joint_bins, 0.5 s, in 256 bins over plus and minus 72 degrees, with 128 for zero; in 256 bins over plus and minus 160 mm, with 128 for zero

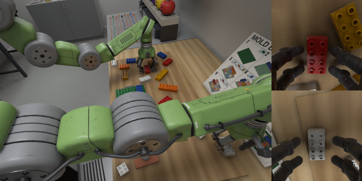R joints 7 38 33 23 142 115 -26, 661 -265 858, 0 0 -100, -95 32 0, 49, tips 19 -33 147, 18 32 146, -18 32 146, -18 -33 147. L joints 9 19 29 59 129 135 -73, 583 275 833, 0 0 -100, 97 -23 0, 41, tips 18 29 147, 18 -29 147, -18 -29 147, -18 29 147. Torso joints 693. Base. Camera 329 -362 1356, 17 67 -72, 94 -34 -9

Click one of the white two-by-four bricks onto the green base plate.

128 128 128 128 128 128 128 99 128 128 128 128 128 128 128 128 128 128 128 128 128 128 128 128 128 128 128 53 128 119 126 128 140 125 128 140 125 128 116 125 128 128 128 128
